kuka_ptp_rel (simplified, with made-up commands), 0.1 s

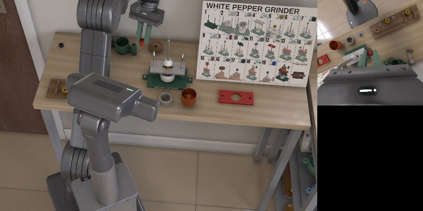R joints 36 42 61 5 97 12, 444 -342 203, -23 28 -93, 75 66 1, 17. Torso joints 467. Base. Camera -630 86 1372, 54 -25 -80, -41 -91 1

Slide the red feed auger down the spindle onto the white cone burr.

PTP_REL {A1 1.94, A2 0.13, A3 -2.57, A4 0.07, A5 2.47, A6 -0.20}
GRIP(0.4)
